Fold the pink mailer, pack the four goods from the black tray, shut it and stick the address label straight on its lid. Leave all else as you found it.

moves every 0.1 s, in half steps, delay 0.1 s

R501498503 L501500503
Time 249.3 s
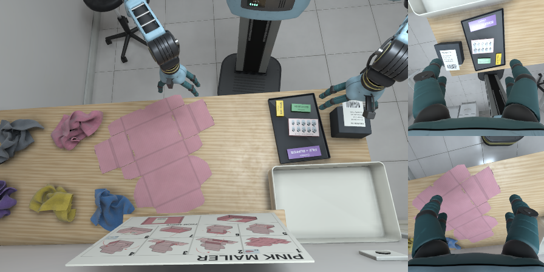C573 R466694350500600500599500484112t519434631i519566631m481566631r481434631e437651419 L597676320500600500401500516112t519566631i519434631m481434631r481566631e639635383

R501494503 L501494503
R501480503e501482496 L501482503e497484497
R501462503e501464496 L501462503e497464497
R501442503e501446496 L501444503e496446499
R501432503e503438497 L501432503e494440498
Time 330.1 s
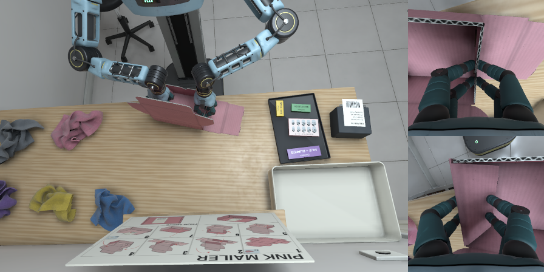C573 R437739358483598504595518475035t518472631i519523631m481523631r481473631e375690383 L487739344496598479598500480000t518505629i519493626m481493631r481505629e555675391

R493514501496500483500t500505499i500492498m500492498r500509498e464490509
R493510501497500486500t500505499i500492498m500492498r500509498
R493506501498500488500t500506499i500490498m500490497r500511498
R495502502497500490500t500507499i500489497m500489497r500511497
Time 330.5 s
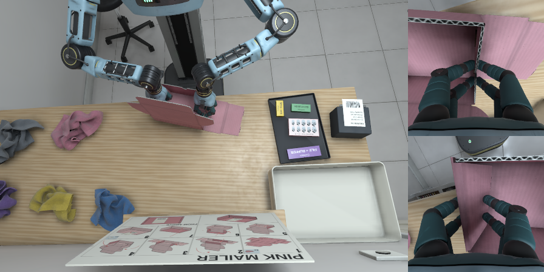C573 R436741358491600502596509475025t518477630i519518630m481518630r481477630e370688385 L487739344496598479598500480000t518505629i519493626m481493631r481505629e555674391

R495502502497500490500t500507499i500489497m500488497r500512497
R495500502497500490500t500508499i500489497m500489497r500513497
R495500502499500491500t500508498i500489496m500489496r500514496
R495500502499500491500i500487495m500487495r500514496
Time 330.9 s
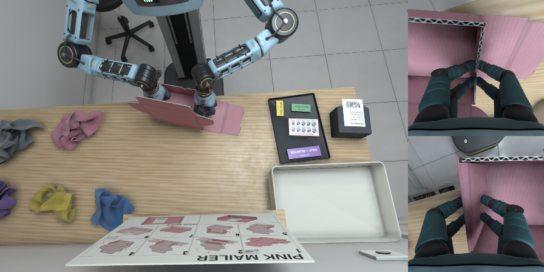C573 R435741358495600501597505475018t518481630i519515629m481515629r481481629e367688386 L487739344496598479598500480000t518505629i519493626m481493631r481505629e555674391

R495502502499498493500t500507497i500486494m500486494r500515495
Rt500508497i500485493m500484493r500515494
R497502501499500497500i500483492m500483492r500516494
Rt500508498i500482492m500482492r500517494
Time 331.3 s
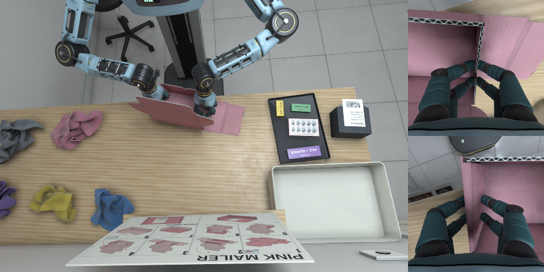C573 R434741358499600500597501475016t518482629i519514630m481514629r481483629e364688388 L487739344496598479598500480000t518505629i519493626m481493631r481505629e555674391

R497502501t500509497i500480491m500480491r500518493
R497506501t500510497i500479490m500479490r500519492
R497512501t500511496i500478489m500478489r500520491
R497518501i500478489m500477489r500521491
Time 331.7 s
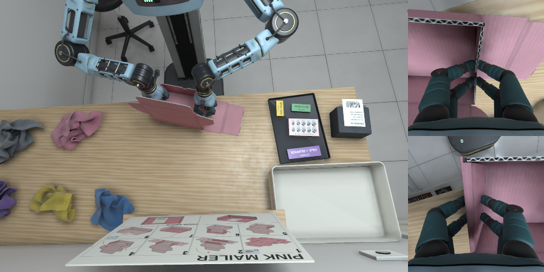C573 R434741358500600499597500475015t518483629i519514629m481514629r481483629e364688388 L487739344496598479598500480000t518505629i519493626m481493631r481505629e555674391

R497524501t500512496i500477488m500476488r500522491
Rt500513495i500476487m500475487r500523489
Rt500514495i500475487r500525488
Rt500515494i500474486m500474486r500526487
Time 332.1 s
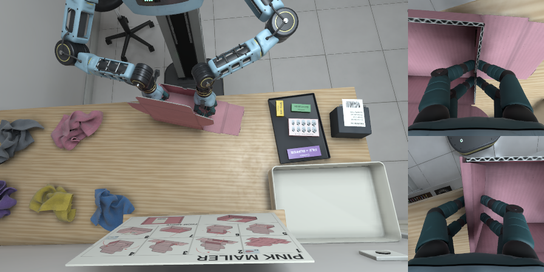C573 R434741358500600499597500475015t518483629i519514629m481514629r481483629e364689388 L487739344496598479598500480000t518505629i519493626m481493631r481505629e555674391

Ri500473485m500473485r500527486
Rt500516493i500472484m500472484r500528485
Rt500517493m500471483r500529485
Rt500517492i500471482m500470482r500530484
hold
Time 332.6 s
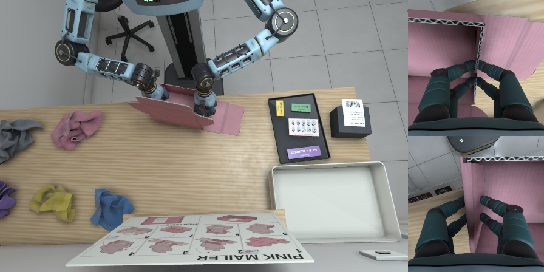C573 R434742358500600499597500474008t518485628i519509627m481510627r481485628e364689388 L487739344496598479598500480000t518505629i519493626m481493631r481505629e555674391

hold
Rt500515493i500477485m500476485r500528484
Rt500516493i500476484m500475484r500529483
R502512501 L501512503
R500504500t500517492i500474482m500473482r500530481 L499504504
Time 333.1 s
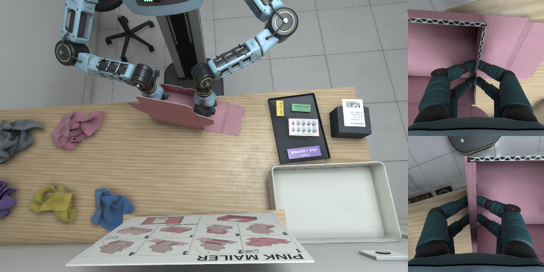C573 R434742359499600499597500474003t518487627i519506626m481506626r481487627e364689388 L487739344496598479598500480000t517505629i519493626m481493631r481505629e555674391

R499500497503496499500t500518491i500473481m500473481r500531480 L496498509502498501500
R494498493501488498500m500472480r500532479 L494498519500490500500
R489500489500480500500t500519490i500472479m500471479r500533478 L494498530500482500500
R486500488500472500500t500520490i500471478m500470478r500534477 L492500540500474500500
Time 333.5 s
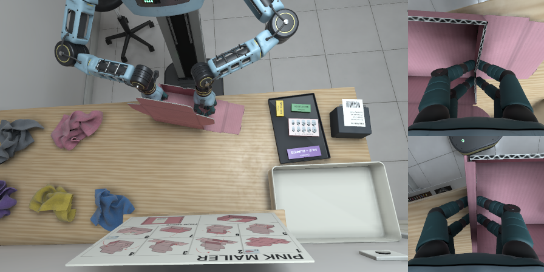C573 R433742357500600500598500479003t518487627i519506626m481506626r481488627e363688388 L487739345497598480599500485000t518505629i519493626m481493631r481505629e555675391

R484500487500468500500t500520489i500470477m500469476 L489500548500470500500
R485500483500466500500t500521489r500535476 L489500549500466500500
R486500481500468500500 L488500547500468500500
R487500484500470500500 L489500543499470502500
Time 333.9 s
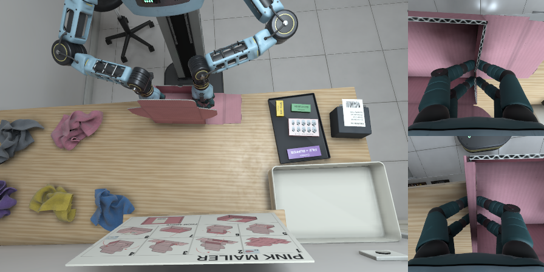C573 R431742355500600500600500495003t518487627i519506626m481506626r481488627e362687388 L486739352501598480600499500000t518505629i519493626m481493631r481505629e555676392

R492502488500476500500 L490502535499476502500
R496504494 L493506523
L496510511
hold
